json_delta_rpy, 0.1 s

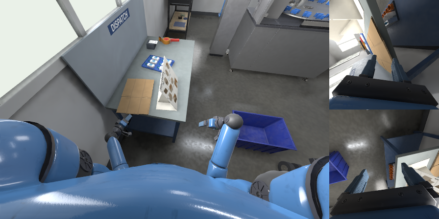R 426 -245 172, 29 20 -94, 0 98 21, 94. L 487 346 52, 89 -15 -43, -27 58 -77, 44. Base. Camera 99 7 848, 53 6 -84, 11 -99 0

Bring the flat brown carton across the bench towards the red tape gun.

{"left": {"position": {"x": -2.1, "y": -0.9, "z": -8.3}, "rotation": {"roll": -5.4, "pitch": -3.7, "yaw": 2.9}}}
